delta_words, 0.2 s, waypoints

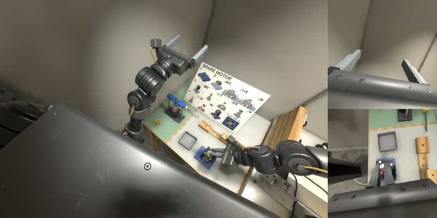R 245 620 139, -46 84 30, 53 0 84, 11. L 96 247 434, 68 -20 70, 71 -7 -70, 110. Base. Camera 769, 0 85 53, 100 0 0

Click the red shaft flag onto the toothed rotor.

R left 1 down 5 close 11 L right 0 B500500500
